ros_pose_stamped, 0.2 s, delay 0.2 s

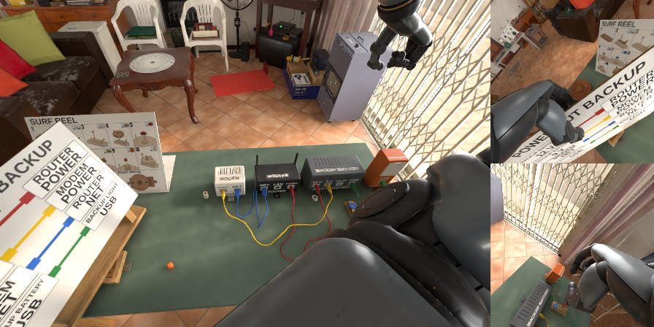R 328 -596 461, 9 -1 -100, -52 -85 -4, 6, tips 17 30 108, 25 62 109, 6 44 75, -13 40 66. L 533 233 366, -20 -17 -97, -73 -63 26, 40, tips 17 -18 124, 26 -75 124, 6 -75 124, -15 -75 121. Base. Head -35 50. Camera 113 -45 705, 53 -37 -77, -57 -82 0
right_pose: {position: {x: 0.3284, y: -0.5962, z: 0.4610}, orientation: {x: -0.962, y: 0.271, z: -0.044, w: 0.007}}
right_gripper: {position: 0.0060}
right_thumb: {thumb_x: 0.0170, thumb_y: 0.0305, thumb_z: 0.1077}
right_index: {index_x: 0.0253, index_y: 0.0621, index_z: 0.1086}
right_middle: {middle_x: 0.0056, middle_y: 0.0440, middle_z: 0.0748}
right_ring: {ring_x: -0.0131, ring_y: 0.0404, ring_z: 0.0664}
left_pose: {position: {x: 0.5333, y: 0.2334, z: 0.3660}, orientation: {x: 0.902, y: -0.412, z: -0.055, w: 0.117}}
left_gripper: {position: 0.0403}
left_thumb: {thumb_x: 0.0168, thumb_y: -0.0182, thumb_z: 0.1238}
left_index: {index_x: 0.0261, index_y: -0.0748, index_z: 0.1244}
left_middle: {middle_x: 0.0056, middle_y: -0.0753, middle_z: 0.1245}
left_ring: {ring_x: -0.0151, ring_y: -0.0752, ring_z: 0.1211}
base: {forward: 0.0000, left: 0.0000, turn_left: 0.000}
head: {pan: -0.612, tilt: 0.874}

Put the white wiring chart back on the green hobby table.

right_pose: {position: {x: 0.3282, y: -0.5958, z: 0.4613}, orientation: {x: -0.962, y: 0.271, z: -0.044, w: 0.006}}
right_thumb: {thumb_x: 0.0173, thumb_y: 0.0299, thumb_z: 0.1073}
right_index: {index_x: 0.0252, index_y: 0.0627, index_z: 0.1087}
right_middle: {middle_x: 0.0056, middle_y: 0.0440, middle_z: 0.0749}
right_ring: {ring_x: -0.0133, ring_y: 0.0411, ring_z: 0.0662}
left_pose: {position: {x: 0.5331, y: 0.2339, z: 0.3665}, orientation: {x: 0.902, y: -0.412, z: -0.055, w: 0.117}}
left_gripper: {position: 0.0307}
left_thumb: {thumb_x: 0.0168, thumb_y: -0.0243, thumb_z: 0.1238}
left_index: {index_x: 0.0261, index_y: -0.0708, index_z: 0.1244}
left_middle: {middle_x: 0.0056, middle_y: -0.0703, middle_z: 0.1245}
left_ring: {ring_x: -0.0151, ring_y: -0.0702, ring_z: 0.1211}
base: {forward: -0.0001, left: 0.0000, turn_left: 0.000}
head: {pan: -0.611, tilt: 0.874}
